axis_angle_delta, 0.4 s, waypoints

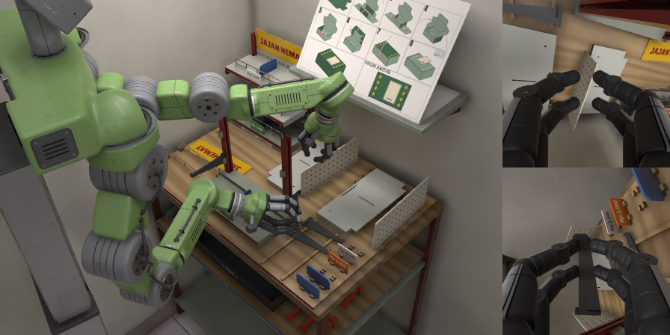R 481 -152 1008, 78 -50 -38, -36 13 -92, 8, tips 19 -13 145, 18 11 144, -18 15 145, -18 -15 146. L 633 -28 1090, 0 30 -95, -42 87 27, 13, tips 19 15 146, 18 -15 146, -18 -15 146, -18 15 146. Base. Camera -83 -1019 2062, 35 68 -64, 86 -50 -6

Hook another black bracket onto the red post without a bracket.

right position: 0.0 0.1 0.7; rotation: -0.13 -0.96 -0.26 3.6; gripper: 0.0; thumb: 0.0 2.2 -1.1; index: 0.0 -3.0 -1.8; middle: 0.0 -3.4 -1.9; ring: 0.0 3.5 -2.0
left position: -7.8 -6.7 -2.6; rotation: 0.04 0.15 0.99 24.7; gripper: 1.3; thumb: 0.0 -0.1 0.0; index: 0.0 0.0 0.0; ring: 0.0 0.0 0.0
base: 0.0 0.0 0.0
